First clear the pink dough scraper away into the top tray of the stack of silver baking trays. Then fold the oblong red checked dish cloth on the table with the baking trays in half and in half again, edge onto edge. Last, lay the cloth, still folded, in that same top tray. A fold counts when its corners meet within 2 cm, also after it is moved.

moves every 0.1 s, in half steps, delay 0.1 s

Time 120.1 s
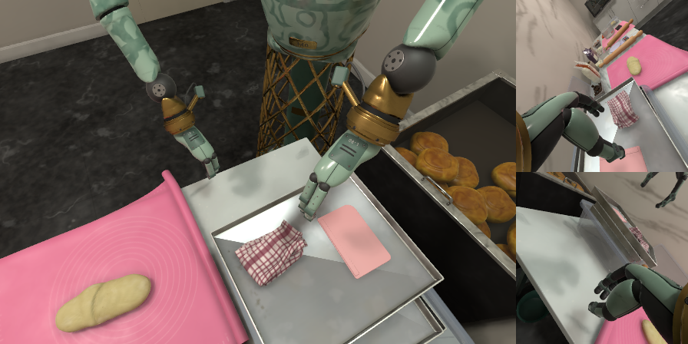C558 R470642342500600500562499422015t513526604i518553605m503553605e434556387 L523599302500600499564501577064t513499605i518423605m503421605e566515347

L478528493497464503500
L478530495496466501500t500502500
L480530494496466501500
L480530494497464503500
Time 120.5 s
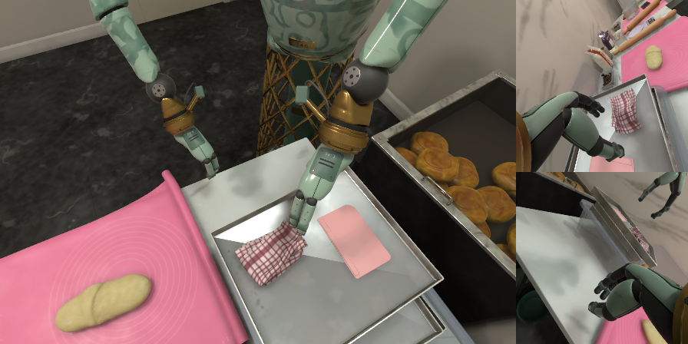C558 R470642342500600500562499422015t513526604i518553605m503553605e434556387 L518606299499600496542504591061t513497605i518424605m503423605e558520344

L480530494497464503500
L480528494496466501500
L482526494496470501500e460538497
L489520496497478503500e481534490
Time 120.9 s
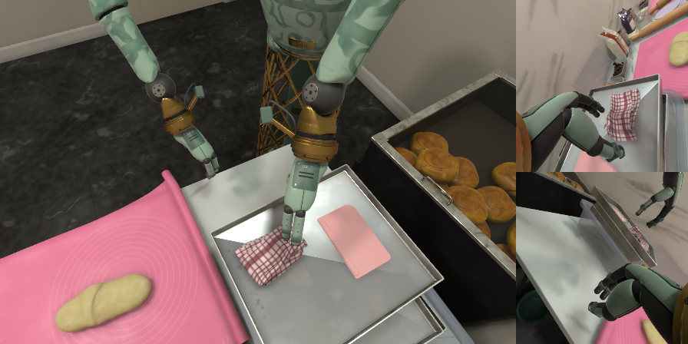C558 R470642342500600500562499422015t513526604i518553605m503553605e434556387 L513612297499600493516507598062t513498605i518424605m503423605e546526346

L496512499498484502500e491524490
L500506500e496516493
hold
L503500503
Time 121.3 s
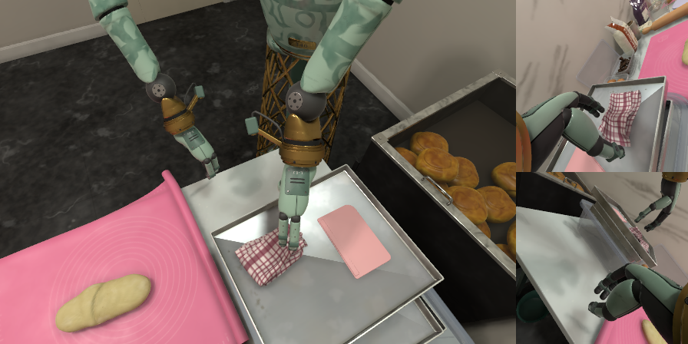C558 R470642342500600500562499422015t513526604i518553605m503553605e434556387 L511615297499600493506507600062t513498605i518424605m503423605e543530344

hold
L503502503
L504514501502496500500e503520485
L504530501502492500500e505534478
